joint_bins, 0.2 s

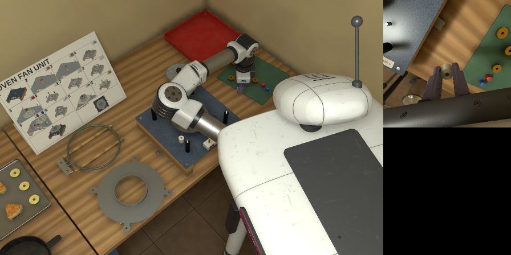R joints -53 109 86 121 72 83 -138, 641 -73 128, 1 -1 -100, 94 -34 1, 19. Torso joints 642. Base. Camera -236 426 1311, 53 -18 -83, -32 -95 0

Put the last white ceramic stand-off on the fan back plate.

98 127 119 144 127 129 145 1 128 128 128 128
